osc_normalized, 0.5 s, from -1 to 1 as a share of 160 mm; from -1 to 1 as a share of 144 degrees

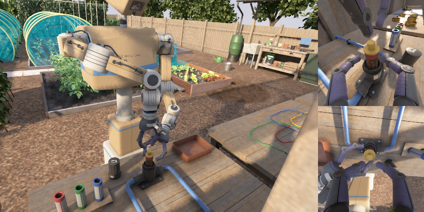R 433 -103 210, -1 0 -100, -4 -100 0, 24, tips 0 -22 145, 0 19 146. L 433 -82 136, 47 -82 -34, -87 -50 -1, 51, tips 0 34 146, 0 -33 147. Base. Camera 973 -485 730, -70 56 -44, 60 80 6

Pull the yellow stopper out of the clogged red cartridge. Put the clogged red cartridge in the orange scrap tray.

[0.018, 0.019, -0.202, 0.001, -0.002, -0.006, 0.74, 0.000, 0.056, 0.001, 0.000, -0.058, -0.001, 0.023, -0.046, -0.017, 0.000, 0.000, 0.000, 0.46, 0.000, -0.021, 0.000, 0.000, 0.031, 0.000, 0.000, 0.000, 0.000]
